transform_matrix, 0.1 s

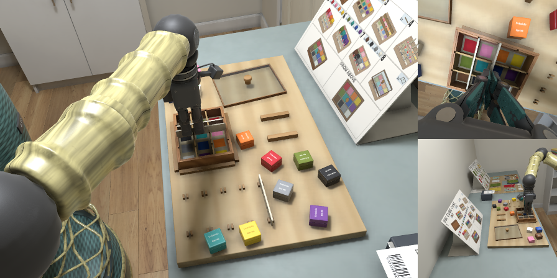R 603 -215 77, 1 1 -100, -18 -98 -1, 2. Camera 499 -866 691, 15 69 -71, 95 -30 -10
matrix: 0.984 -0.178 0.005 0.603 -0.178 -0.984 0.007 -0.215 0.004 -0.008 -1.000 0.077; gripper: 0.002

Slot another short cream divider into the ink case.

matrix: 0.984 -0.178 0.005 0.603 -0.178 -0.984 0.007 -0.215 0.004 -0.007 -1.000 0.075; gripper: 0.000
